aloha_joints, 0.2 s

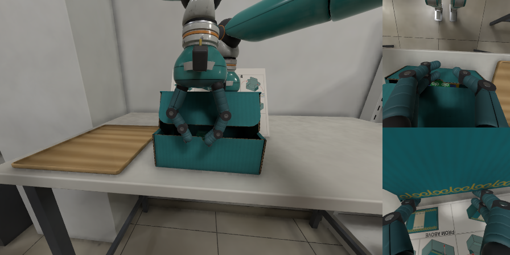R joints 109 27 -80 47 94 -84 -40, 642 -46 77, 5 1 -100, 13 99 2, 100, tips 0 -59 145, 12 58 147, -12 58 147. L joints 120 42 -93 97 109 -76 -15, 445 17 99, -9 0 -100, 1 100 0, 22, tips 0 21 145, 12 -19 147, -12 -19 147. Torso joints 433. Base. Head 5 18. Camera 196 8 193, 95 9 -30, 9 -100 0
[2.096, 0.735, -1.623, 1.699, 1.907, -1.321, -0.258, 0.18, 0.000, 0.021, 0.145, 0.012, -0.019, 0.147, -0.012, -0.019, 0.147, 1.900, 0.477, -1.397, 0.827, 1.634, -1.459, -0.692, 0.79, 0.000, -0.059, 0.145, 0.012, 0.058, 0.147, -0.012, 0.058, 0.147, 0.433, 0.000, 0.000, 0.000, 0.091, 0.308]

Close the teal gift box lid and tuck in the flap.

[2.113, 0.721, -1.636, 1.626, 1.920, -1.331, -0.315, 0.18, 0.000, 0.020, 0.145, 0.012, -0.019, 0.147, -0.012, -0.020, 0.147, 1.900, 0.475, -1.398, 0.829, 1.636, -1.461, -0.688, 0.80, 0.000, -0.059, 0.145, 0.012, 0.058, 0.147, -0.012, 0.058, 0.146, 0.433, 0.000, 0.000, 0.000, 0.091, 0.309]
